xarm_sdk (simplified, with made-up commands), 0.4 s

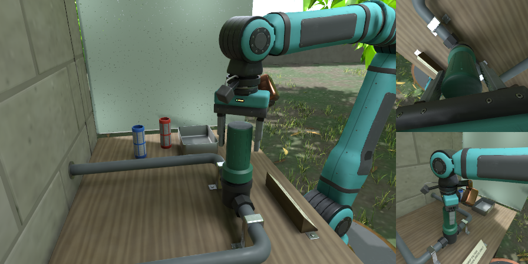R 432 40 196, 0 0 -100, 77 -64 0, 70. Camera 718 520 452, -33 -86 -38, -93 36 0
arm.set_servo_cartesian([432.0, 39.5, 195.6, 179.9, 0.1, 50.3])
arm.set_gripper_position(538)

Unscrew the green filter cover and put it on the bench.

arm.set_servo_cartesian([431.5, 39.5, 195.7, 180.2, 0.2, 48.0])
arm.set_gripper_position(228)
